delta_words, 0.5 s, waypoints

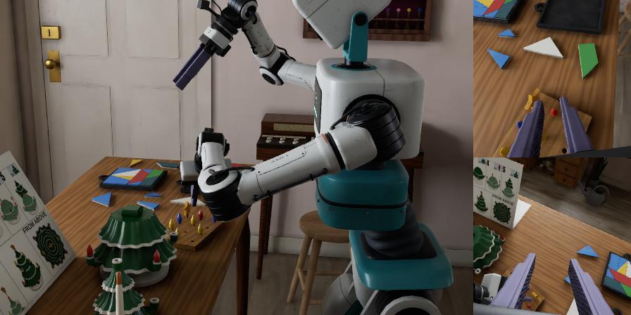R -147 296 1671, -63 77 -12, -19 0 98, 52. L -92 613 1628, -14 78 61, 98 0 22, 26. Base. Camera 689, 0 29 96, 100 -1 0

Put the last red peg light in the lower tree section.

R right 0 L left 1 down 37 away 6 tipaway 0 B500500500
